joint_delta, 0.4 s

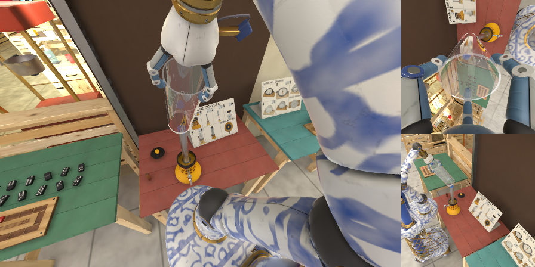R joints -10 -33 -5 84 -12 99 -132, 264 -46 727, 49 -12 -86, -57 71 -42, 93, tips 0 -53 147, 50 27 147, -48 26 147. Torso joints 571. Base. Camera 3 104 874, 54 -40 -74, -60 -80 0

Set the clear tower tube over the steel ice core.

R401455494554440489571485t500508499i475493498m524492497
